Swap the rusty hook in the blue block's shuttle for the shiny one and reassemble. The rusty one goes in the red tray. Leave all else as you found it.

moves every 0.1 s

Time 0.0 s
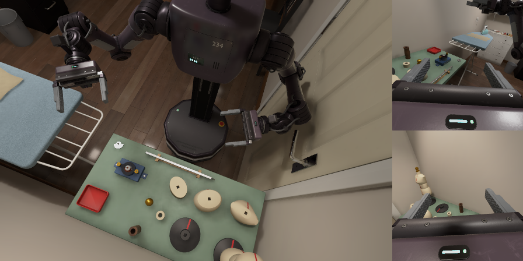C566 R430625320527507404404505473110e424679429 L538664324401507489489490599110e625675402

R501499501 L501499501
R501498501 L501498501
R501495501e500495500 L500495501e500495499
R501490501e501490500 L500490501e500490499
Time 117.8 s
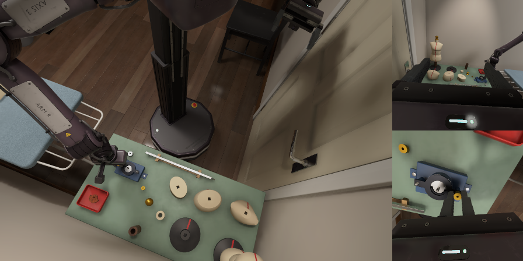C566 R435709298500600500400500509014e405576327 L580602372455508411411490544110e562613489

R500499500499555500500
R500499500499555500500e494518525
R500499500500554500500
R500499500500554500500
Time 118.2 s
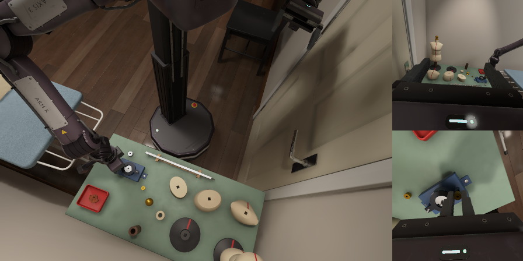C566 R435709298500600500440500580014e403584337 L580602372455508411411490544110e562613489

R500499500500554500500
R500499500499554500500
R500499500499555501500
R500499500500555500500
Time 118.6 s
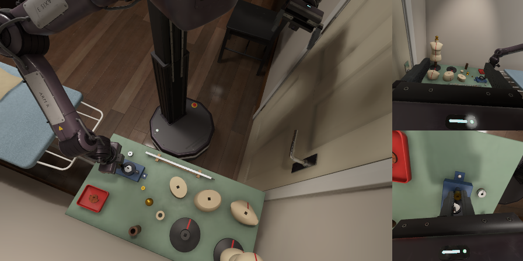C566 R435709298500600500520500598014e403593349 L580602372455508411411490544110e562613489

R500499500500554500500
R500499500500554500500
R500499500499554500500
R500499500499554500500
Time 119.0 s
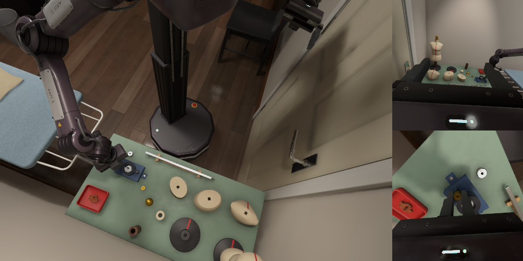C566 R435709298500600500586500551014e408604359 L580602372455508411411490544110e562613489

R500499500499554500500
R499499500500554500500
R499499500500554500500
R499499500499555500500
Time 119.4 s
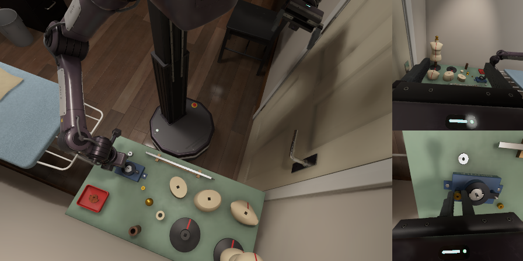C566 R435709298500600500596500471014e416614367 L580602372455508411411490544110e562613489

R499499500499555500500
R499499500499554500500
R499499500500554500500
R499499500500550500510
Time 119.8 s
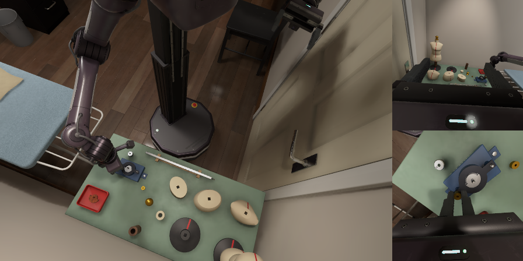C566 R435709298500600500542500409014e429623373 L580602372455508411411490544110e562613489

R499499500499531500509
R499499500499507500500
R499499500500478500500
R500500501500456500500
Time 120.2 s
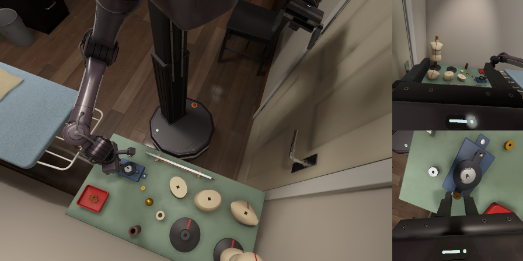C566 R435709298500600500530500405023e431624373 L580602372455507411411490544110e562613489

R500500500500447500500
R500500501500445500500
R501499501500446500500
R501499501500446500500
